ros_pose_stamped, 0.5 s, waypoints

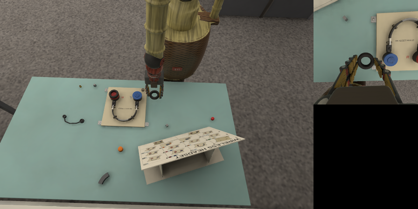R 367 -132 99, 0 1 -100, 0 -100 -1, 55. Base. Camera 851 -122 887, -47 1 -88, -3 100 2
pose: {position: {x: 0.3665, y: -0.1318, z: 0.0994}, orientation: {x: -1.000, y: 0.001, z: 0.001, w: 0.006}}
gripper: {position: 0.0551}
base: {forward: 0.0000, left: 0.0000, turn_left: 0.000}

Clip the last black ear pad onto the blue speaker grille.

pose: {position: {x: 0.3477, y: -0.2369, z: 0.0818}, orientation: {x: -1.000, y: -0.006, z: 0.002, w: 0.001}}
gripper: {position: 0.0459}
base: {forward: 0.0002, left: 0.0001, turn_left: 0.000}
